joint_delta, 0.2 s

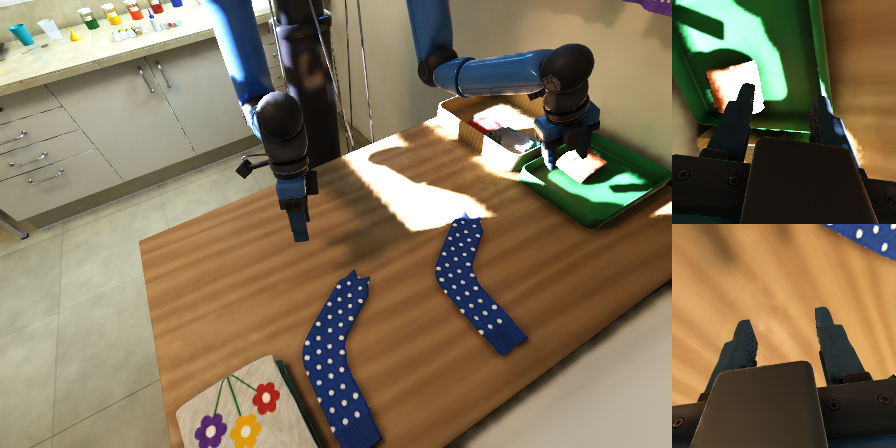R joints 3 1 122 -5 -109 -73, 463 -255 107, 23 -9 -97, 90 -36 25, 54. L joints 3 21 95 -24 -104 -33, 579 326 120, 15 40 -90, -34 -84 -43, 50. Torso joints 680. Base. Camera 876 -327 601, -60 21 -77, 43 90 -8

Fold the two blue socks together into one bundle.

R504529474500501499500 L480501511531495445500 B500500500
